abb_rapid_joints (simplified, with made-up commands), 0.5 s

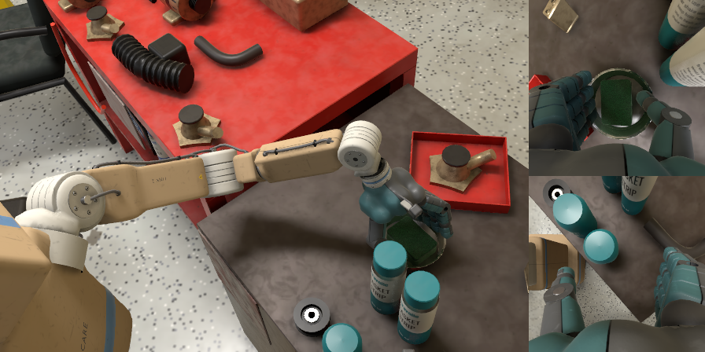R joints 60 1 72 33 -115 32, 626 10 111, -3 39 -92, 100 1 -3, 156, tips 0 -96 181, 43 93 184, 14 93 184, -14 93 184, -43 93 184. L joints 35 43 87 52 -90 48, 663 385 66, 41 -20 -89, -75 -63 -20, 81, tips 0 52 182, 43 -55 186, 14 -55 186, -14 -55 186, -43 -55 186. Torso joints 363. Camera 561 -241 1136, -17 58 -80, 98 11 -13
T_ROB_R: MoveAbsJ [59.8,1.0,72.4,33.5,-115.4,31.7], v10, fine, tool0;
T_ROB_R: g_MoveTo 156.4;
T_ROB_R: Set_thumb [0.0,-95.8,180.6];
T_ROB_R: Set_index [42.7,92.9,183.7];
T_ROB_R: Set_middle [14.2,92.9,183.7];
T_ROB_R: Set_ring [-14.2,92.9,183.7];
T_ROB_R: Set_little [-42.7,92.9,183.7];
T_ROB_L: MoveAbsJ [34.7,42.9,86.7,52.1,-89.6,47.8], v10, fine, tool0;
T_ROB_L: g_MoveTo 81.1;
T_ROB_L: Set_thumb [0.0,51.7,182.5];
T_ROB_L: Set_index [42.7,-55.2,185.6];
T_ROB_L: Set_middle [14.2,-55.2,185.6];
T_ROB_L: Set_ring [-14.2,-55.2,185.6];
T_ROB_L: Set_little [-42.7,-55.1,185.6];
Set_torso [363.2];

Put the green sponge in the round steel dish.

T_ROB_R: MoveAbsJ [59.7,1.0,72.6,33.5,-115.4,31.8], v10, fine, tool0;
T_ROB_L: MoveAbsJ [38.2,49.1,92.3,58.8,-95.5,53.5], v200, fine, tool0;
T_ROB_L: g_MoveTo 129.4;
T_ROB_L: Set_thumb [0.0,78.8,179.7];
T_ROB_L: Set_index [42.7,-73.0,183.3];
T_ROB_L: Set_middle [14.2,-73.0,183.3];
T_ROB_L: Set_ring [-14.2,-72.6,183.4];
T_ROB_L: Set_little [-42.7,-72.6,183.4];
